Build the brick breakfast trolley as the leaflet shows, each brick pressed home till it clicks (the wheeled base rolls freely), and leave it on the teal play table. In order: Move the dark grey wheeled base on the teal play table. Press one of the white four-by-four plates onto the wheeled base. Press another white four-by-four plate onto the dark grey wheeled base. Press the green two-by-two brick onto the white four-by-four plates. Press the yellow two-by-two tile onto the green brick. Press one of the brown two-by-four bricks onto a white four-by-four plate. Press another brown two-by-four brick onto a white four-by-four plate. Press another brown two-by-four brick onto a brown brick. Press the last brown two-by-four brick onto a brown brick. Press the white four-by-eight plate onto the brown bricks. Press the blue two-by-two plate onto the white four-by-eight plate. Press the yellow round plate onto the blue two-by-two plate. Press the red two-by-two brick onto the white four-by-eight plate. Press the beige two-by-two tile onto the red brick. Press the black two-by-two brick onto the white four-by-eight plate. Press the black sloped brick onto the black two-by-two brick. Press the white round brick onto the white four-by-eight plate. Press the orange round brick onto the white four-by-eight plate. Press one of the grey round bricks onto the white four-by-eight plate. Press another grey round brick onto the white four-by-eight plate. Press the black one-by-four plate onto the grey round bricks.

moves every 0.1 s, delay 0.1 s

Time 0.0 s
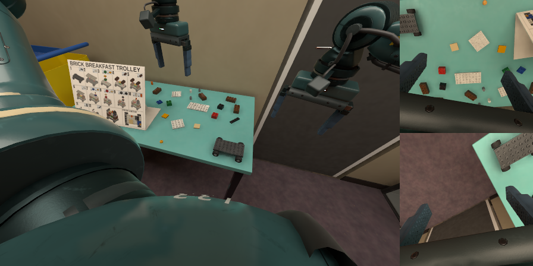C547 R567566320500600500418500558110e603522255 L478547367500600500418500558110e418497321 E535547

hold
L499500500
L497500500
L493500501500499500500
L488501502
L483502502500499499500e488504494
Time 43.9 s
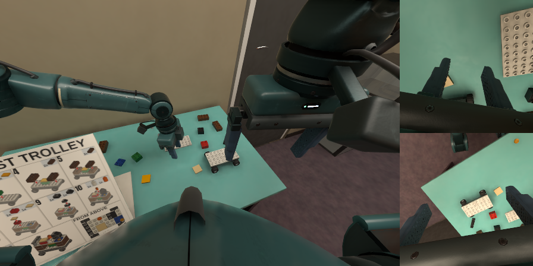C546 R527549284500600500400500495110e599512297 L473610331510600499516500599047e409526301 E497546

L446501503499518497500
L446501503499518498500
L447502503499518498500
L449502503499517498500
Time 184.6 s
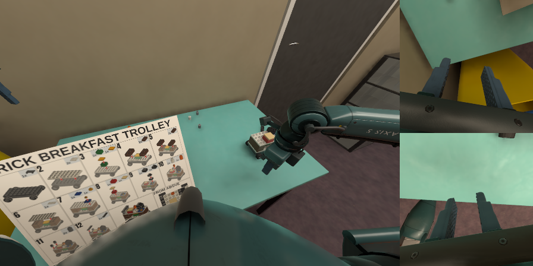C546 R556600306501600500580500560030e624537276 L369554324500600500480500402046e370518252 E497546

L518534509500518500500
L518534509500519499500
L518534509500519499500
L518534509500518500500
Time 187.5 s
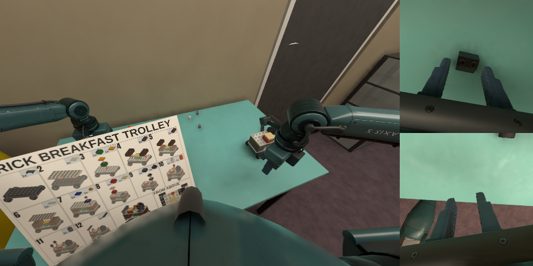C546 R556600306501600500580499560030e624537276 L397620340500600500405500470046e377535274 E497546

L500512500
L500508500
L500506500
L500504500
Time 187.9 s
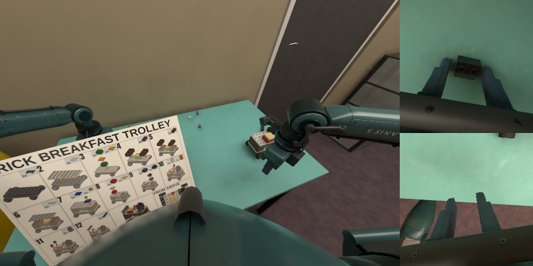C546 R556600306501600500580499560030e624537276 L397624340500600500405500470046e377537275 E497546

L500502500
L500502500500500500460
L500502500500500500460
L501502500500500500460
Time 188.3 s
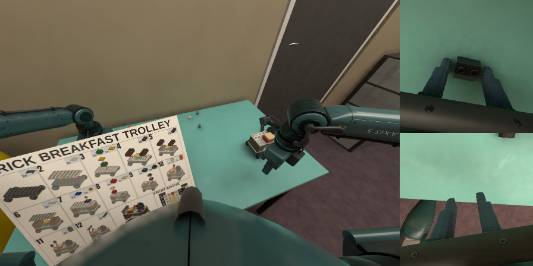C546 R556600306501600500580499560030e624537276 L397624340500600500405500470036e378537276 E497546

L501502500500500500464
hold
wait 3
L500489500
L500476500500501500500
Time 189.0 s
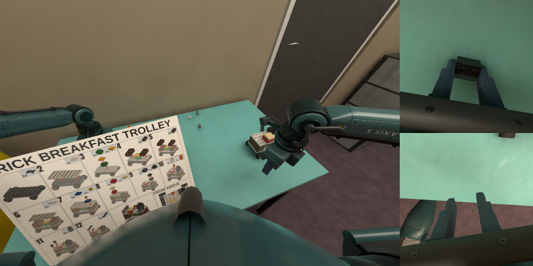C546 R556600306501600500580500560030e624537276 L397624340500600500405500470031e378537276 E497546

L501462500500505500500
L501456499500509500500
L501454499500510500500
L501456499499510500500e498484493
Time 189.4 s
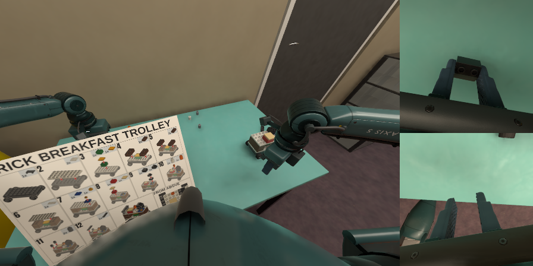C546 R556600306501600500580500560030e624537276 L398608340500600501402500479031e375531271 E497546

L501462499499509500500e500484496
L501468500500507500500
L501477499500505500500
L501484500500504500500
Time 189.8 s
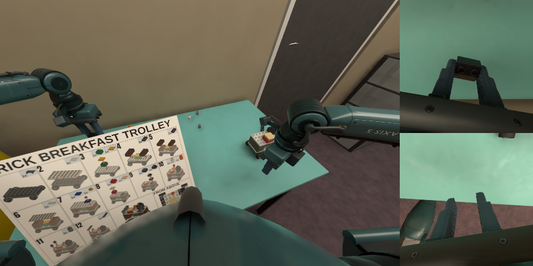C546 R556600306501600500580500560030e624537276 L398593339500600501400500490031e375526269 E497546

L500492500
hold
hold
L500500500
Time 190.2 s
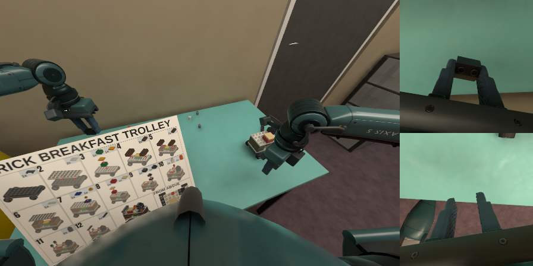C546 R556600306501600500580500560030e624537276 L398590339500600501400500493031e375526269 E497546

B500499499
B500495490
B501488474
B501481456
B501475443
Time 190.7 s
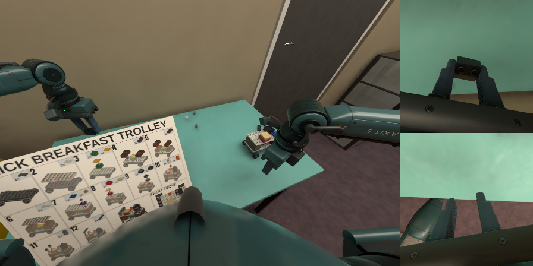C546 R556600306501600500580499560030e627537274 L398590339500600501400500493031e377526271 E497546

B501471437
B501471437
B501474443
B501480454
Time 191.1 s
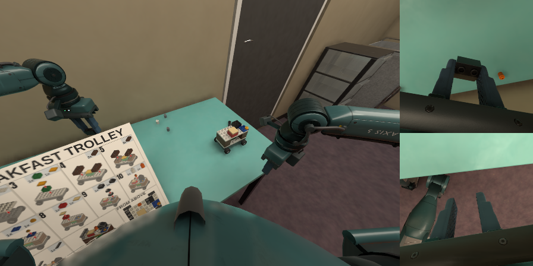C546 R556600306500600500580500560030e626537273 L398589339500600500400500493031e377526271 E497546

B501488471
B501495487
B503496487
B507491472
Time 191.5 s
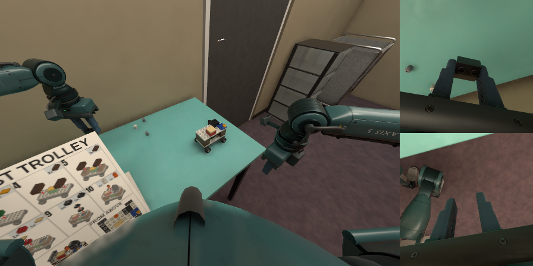C546 R556600306500600500580500560030e625537275 L398590339500600500400500493031e375526270 E497546

B511483453
B514478441
B516476435
B515478437
